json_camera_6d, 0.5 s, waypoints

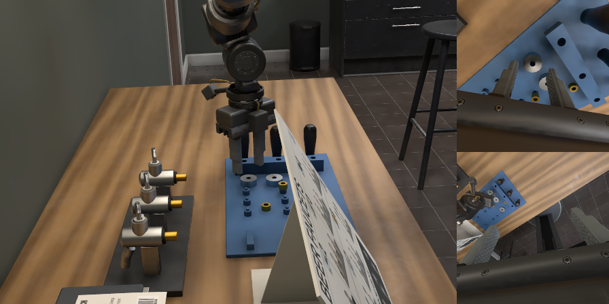R 100 -498 1230, 5 92 40, 36 -39 85, 110. L 38 21 1191, 5 92 40, 77 -29 57, 44. Camera 552, -5 -92 -40
{"right": {"position": [0.100, -0.498, 1.230], "rotation": [-0.931, -0.103, 0.350, 0.362, -0.389, 0.847], "gripper": 0.110}, "left": {"position": [0.038, 0.021, 1.191], "rotation": [-0.635, -0.277, 0.721, 0.771, -0.291, 0.567], "gripper": 0.044}}

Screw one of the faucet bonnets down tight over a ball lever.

{"right": {"position": [0.100, -0.497, 1.230], "rotation": [-0.931, -0.103, 0.350, 0.362, -0.389, 0.847], "gripper": 0.110}, "left": {"position": [0.039, 0.050, 1.204], "rotation": [-0.635, -0.278, 0.721, 0.770, -0.292, 0.567], "gripper": 0.044}}
